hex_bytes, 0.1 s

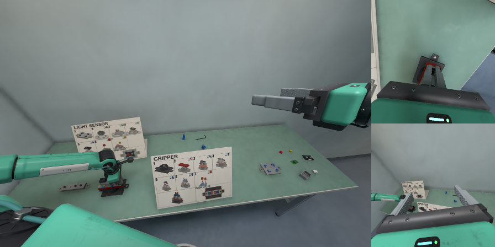R 201 131 256, -51 32 80, 86 11 51, 110. L -370 703 335, -1 100 0, 33 0 -94, 9. Base. Head 15 40. Camera 1638, 0 64 77, 100 0 0

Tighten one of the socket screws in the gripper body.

8008008008008008000008008107FF7FA801A98FF0800800800800800
